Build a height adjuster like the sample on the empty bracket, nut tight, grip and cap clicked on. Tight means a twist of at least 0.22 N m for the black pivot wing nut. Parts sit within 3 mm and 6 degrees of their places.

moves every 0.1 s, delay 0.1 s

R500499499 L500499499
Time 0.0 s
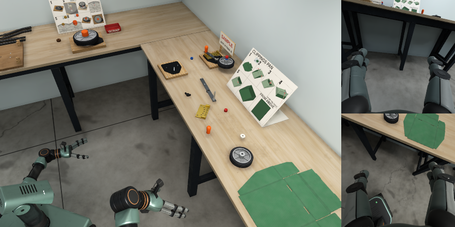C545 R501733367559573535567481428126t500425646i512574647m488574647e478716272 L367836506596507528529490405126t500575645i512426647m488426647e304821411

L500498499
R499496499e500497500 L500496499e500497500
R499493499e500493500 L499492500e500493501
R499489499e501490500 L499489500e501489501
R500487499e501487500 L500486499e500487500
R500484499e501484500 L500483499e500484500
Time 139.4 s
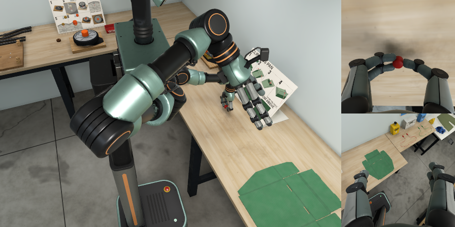C545 R559614371561573470475481405126t500425646i512574647m488574647e467597339 L587783545499600503526503404013t500517629i512488630m488487630e513704526

L470486535500496501500t500495498i500505498m500506498
L466487540500495501500t500494497
L465488542500495501500t500493497i500506497m500507497
L465488542501495501500t500494497m500506497
L465487542501495501500t500495498i500505498
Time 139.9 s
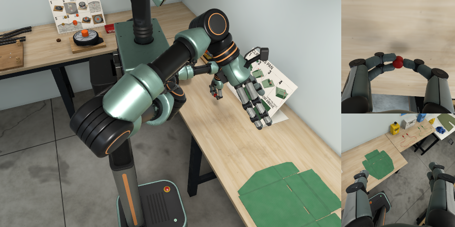C545 R559614372561573470475481405126t500425646i512574647m488574647e467597339 L569776567498600504536505407013t500517629i512488630m488487631e494710540

L465487542501494500500i500504498m500505497
L465487542501494500500
L464487542500495501500
L464487541500495501500
L465487541501495500500
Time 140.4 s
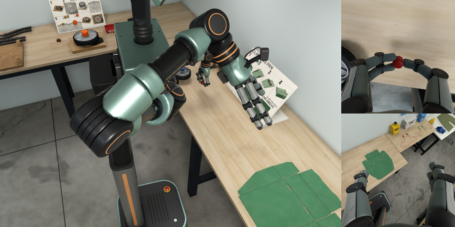C545 R559614372561573470475481405126t500425646i512574647m488574647e467597339 L550769590497600505545506411013t500517629i512488630m488487631e477706559

L466487540501495500500
L466487541501495501500
L464486542501494501500
L466487539500495500500
L468489538501495500500
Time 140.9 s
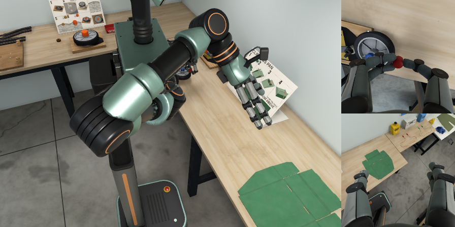C545 R559614372561573470475481405126t500425646i512574647m488574647e467597339 L533763611495600507553508416013t500517629i512488631m488487630e465695573

L472492533501496500500
L481500521500497500500
L490506511
L496505503
hold
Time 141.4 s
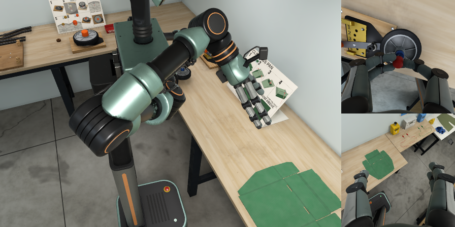C545 R558614372561573470475481405126t500425646i512574647m488574647e467597339 L523762623495600506557508419013t500517629i512488631m488487630e458685581

L500499499501500500500
hold
hold
hold
hold
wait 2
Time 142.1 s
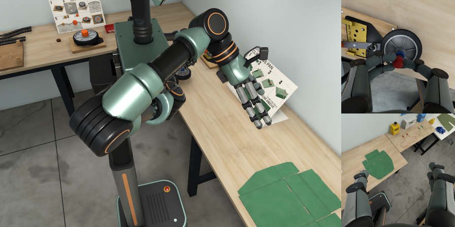C545 R559614372561573470475481405126t500425646i512574647m488574647e467597339 L523762623495600507557509419013t500517629i512488631m488487630e458686581

hold
L500501499500500501500
L500503499
L500504498501500501500
L499504498
L499504499
L499504500
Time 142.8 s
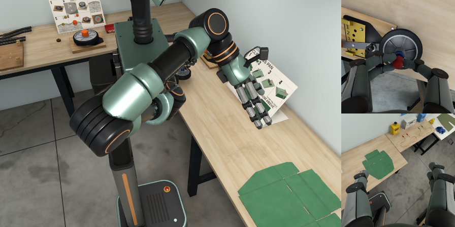C545 R559614372561573470475481405126t500425646i512574647m488574647e467597339 L523765623493599508557510419013t500517629i512488631m488487630e460688579

L499504500
L500504499
L499504499
L499504499
L498503499m500506497
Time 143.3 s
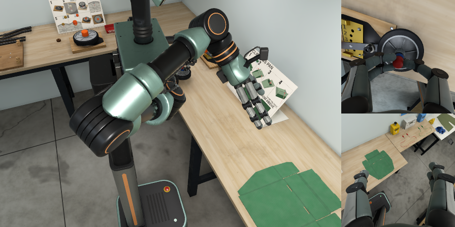C545 R559614372561573470475481405126t500425646i512574647m488574647e467597339 L523767623494599508557510419013t500517629i512488630m488487630e461689578

L499499500i500505497
Lt500494498i500506497m500507497
hold
hold
hold
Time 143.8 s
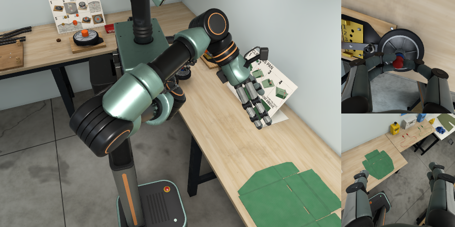C545 R559614372561573470475481405126t500425646i512574647m488574647e467597339 L523767623493599508557510419013t500517629i512488630m488487630e461689578

hold
L500500499t500493497m500507496
L500501499t500491496i500508496m500509495
L499502499t500490495i500509495m500510495
L499503499t500488494i500510494m500512494
L499505499t500487493i500511494m500513493
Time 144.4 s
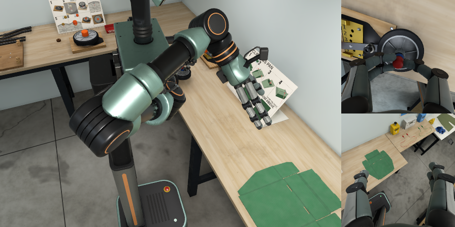C545 R558614372561573470475481405126t500425646i512574647m488574647e467597339 L523767623494599508557510419013t500517629i512488630m488487630e461689578

L499506500t500486493i500512494
L499507500i500512493
L499508500
hold
hold
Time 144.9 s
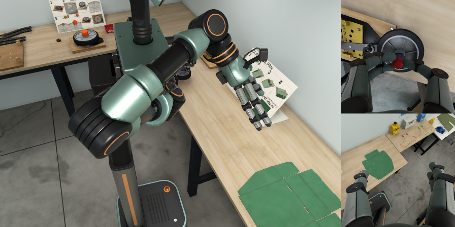C545 R558614371561573470475481405126t500425646i512574647m488574647e467597339 L523767623494599509557511419013t500517629i512488630m488487630e461690578

L499506500
L499503500
L499501500
L499498499
hold
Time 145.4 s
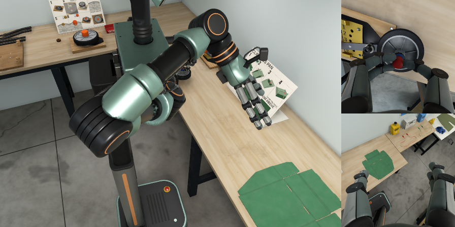C545 R559614372561573470475481405126t500425646i512574647m488574647e467597339 L523767623494599508557510419012t500517629i512488630m488487630e461689578

Lt500488494i500511494m500513493
Lt500490495i500510495m500511494
Lt500491496i500509495m500510494
hold
L500498499
L500497500
Lt500490495m500511493
Lt500488494i500511494m500512493
L500497499t500487493i500512493m500513492
Lt500486492i500512492
Lt500489494i500509494m500511494
Lt500496498i500503498m500504498
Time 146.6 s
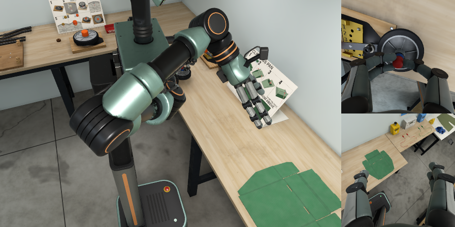C545 R559614372561573469475481405126t500425646i512574647m488574647e467597339 L523767623493599508557510419012t500517630i512488631m488487631e460689578

L499498499t500501500i500499500m500499500
Lt500502500i500498500m500498500
Lt500504500i500497500m500497500
Lt500505500i500496499m500496499
Lt500511500i500486499m500487499
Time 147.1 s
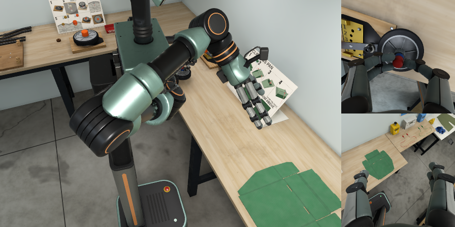C545 R559614372561573470475481405126t500425646i512574647m488574647e467597339 L523767623493599508557510419018t500520630i512485631m488484631e460689578

L500498500t500508501m500489500
L500496499t500499500i500496500m500498500
L500490498t500504499i500494500m500494500
L501484496500501499500t500504499m500495500
L506483488500502496500
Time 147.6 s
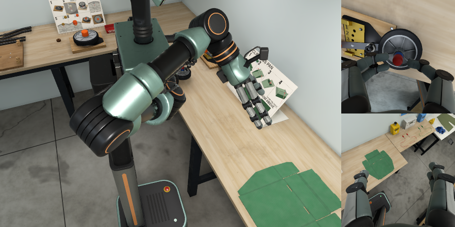C545 R559614372561573470475481405126t500425646i512574647m488574647e467597339 L523763622494599508557510418040t500529629i512472631m488472631e459687580

L512484478500504493500
L519487468500507491500
L524488461500508489500
L525487458500509488500
L524487457501509488500
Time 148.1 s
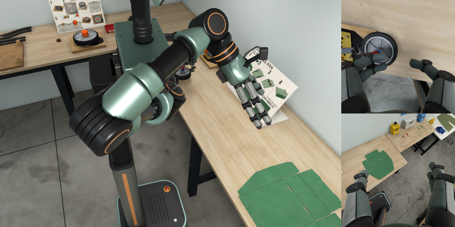C545 R558614372561573469475481405126t500425646i512574647m488574647e467597340 L535756605513599509547502412044t500531629i512470631m488470631e451683581

L521488455501509488500
L518488453501509488500
L516488452502509487500
L513488452503508487500
L511488450503509487500
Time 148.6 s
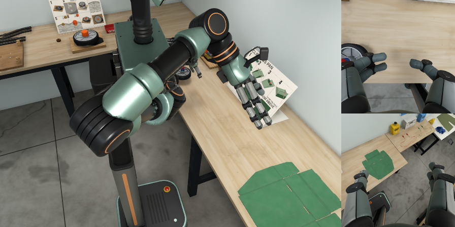C545 R559614372561573469475481405126t500425646i512574647m488574647e467597340 L545749579537593509531496405044t500531629i512470631m488470631e444686577

L509488450503509487500
L507489450503508488500
L506489451504508488500
L505489452504507488500
L503490457504506489500
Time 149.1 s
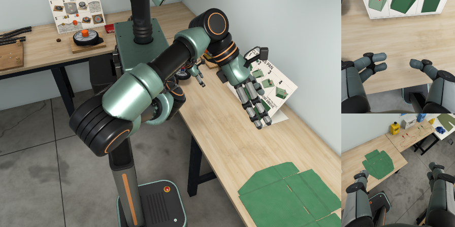C545 R558614372561573469475481405126t500425646i512574647m488574647e467597340 L549743552558581507516498401044t500531629i512470631m488470631e436702553

L502492468503505492500
L501495479502503495500
L501498490
L500499498500501499500
L500500501
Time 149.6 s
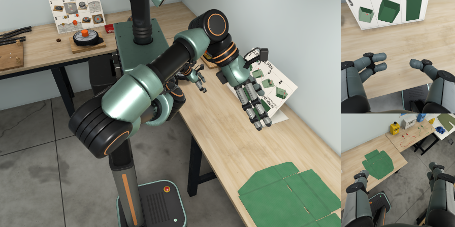C545 R558614371561573470475481405126t500425646i512574647m488574647e467597339 L550740542565575507510500401044t500531629i512470631m488470631e433708535

hold
hold
hold
hold
hold
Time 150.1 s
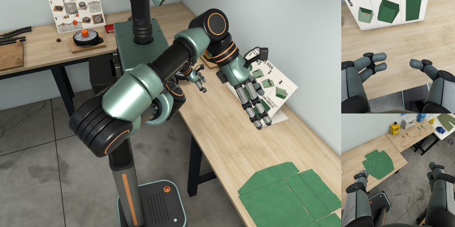C545 R558614372561573470475481405126t500425646i512574647m488574647e467597339 L550740542566575507510500401044t500531629i512470631m488470631e433708535

hold
hold
hold
hold
hold
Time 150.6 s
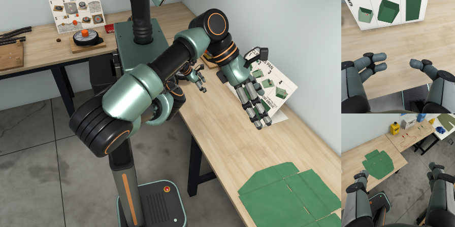C545 R558614372561573470475481405126t500425646i512574647m488574647e467597339 L550740542566575507510500401044t500531629i512470631m488470631e433708535

hold
hold
hold
hold
hold
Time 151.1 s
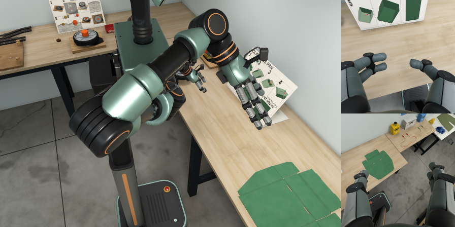C545 R558614372561573470475481405126t500425646i512574647m488574647e467597339 L550740542566575507510500401044t500531629i512470631m488470631e433708535

done
